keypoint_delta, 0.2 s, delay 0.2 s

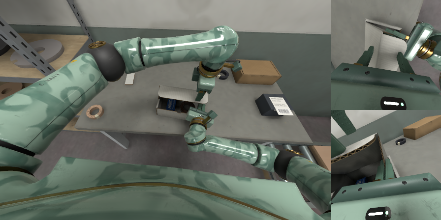R 181 457 317, 31 16 94, 94 12 -33, 2. L 142 363 312, 3 99 14, -19 14 -97, 66. Base. Head 6 59. Camera 584, 0 86 51, 100 0 0

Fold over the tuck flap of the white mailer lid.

R501498502504503498496502501 L503538515497499486499504496 B500500500 E501499
